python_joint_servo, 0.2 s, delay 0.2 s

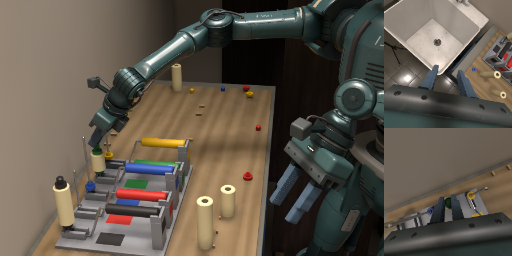R joints 90 23 -108 51 -112 66 78, 700 -291 145, 41 -35 -84, -64 -76 0, 15. L joints 129 69 -122 122 -103 67 55, 479 298 283, 54 0 -84, 0 -100 -1, 44. Torso joints 480. Base. Camera 852 896 807, -29 -83 -48, -94 34 -2
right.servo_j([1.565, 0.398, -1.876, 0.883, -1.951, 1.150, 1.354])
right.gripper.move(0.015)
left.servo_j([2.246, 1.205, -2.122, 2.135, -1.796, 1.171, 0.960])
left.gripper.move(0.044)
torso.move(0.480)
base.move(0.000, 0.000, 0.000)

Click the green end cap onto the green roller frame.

right.servo_j([1.543, 0.378, -1.878, 0.849, -1.954, 1.133, 1.352])
right.gripper.move(0.000)
left.servo_j([2.245, 1.203, -2.122, 2.133, -1.796, 1.170, 0.961])
